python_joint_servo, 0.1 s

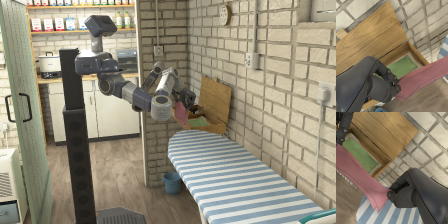R joints 42 74 -74 109 55 -82 48, 496 -99 193, -2 9 -100, 97 23 0, 0, tips 17 48 122, 17 60 128, 5 39 118, -10 43 56, -22 42 50. L joints 14 45 -35 108 17 -108 33, 506 101 193, 0 -10 -99, -100 0 0, 0, tips 20 -32 123, 23 -46 124, 6 -42 123, -10 -43 56, -22 -42 51. Torso joints 569. Base. Camera 0 -1777 651, 22 94 -26, 97 -23 -3
right.servo_j([0.739, 1.290, -1.285, 1.911, 0.953, -1.426, 0.844])
right.gripper.move(0.000)
right.move_thumb(0.017, 0.048, 0.122)
right.move_index(0.017, 0.060, 0.128)
right.move_middle(0.005, 0.039, 0.118)
right.move_ring(-0.010, 0.043, 0.056)
right.move_little(-0.022, 0.042, 0.050)
left.servo_j([0.246, 0.791, -0.603, 1.890, 0.304, -1.886, 0.578])
left.gripper.move(0.000)
left.move_thumb(0.020, -0.032, 0.123)
left.move_index(0.023, -0.046, 0.124)
left.move_middle(0.006, -0.042, 0.123)
left.move_ring(-0.010, -0.043, 0.056)
left.move_little(-0.022, -0.042, 0.051)
torso.move(0.569)
base.move(0.000, 0.000, 0.000)

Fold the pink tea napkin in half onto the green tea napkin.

right.servo_j([0.741, 1.289, -1.285, 1.911, 0.954, -1.424, 0.842])
right.move_thumb(0.019, 0.067, 0.112)
right.move_index(0.019, 0.036, 0.119)
right.move_middle(0.005, 0.040, 0.118)
right.move_little(-0.021, 0.042, 0.051)
left.servo_j([0.244, 0.792, -0.604, 1.889, 0.303, -1.887, 0.580])
left.move_thumb(0.018, -0.056, 0.114)
left.move_index(0.019, -0.034, 0.119)
left.move_middle(0.004, -0.034, 0.117)
base.move(0.000, 0.045, 0.000)
